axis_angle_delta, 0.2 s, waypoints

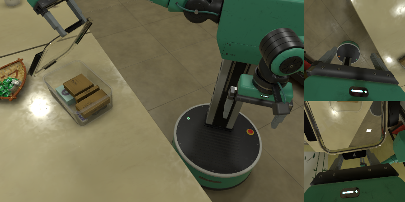R 457 -579 393, 20 65 -73, -95 30 0, 72. L 576 -43 293, 0 0 -100, 0 -100 0, 110. Camera 1029 -186 799, -65 -17 -75, -27 96 1

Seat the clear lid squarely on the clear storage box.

right position: -0.8 -2.0 -0.6; rotation: 0.01 0.01 -1.00 7.5; gripper: 6.3
left position: 0.0 0.0 0.0; rotation: -0.57 -0.82 0.05 0.1
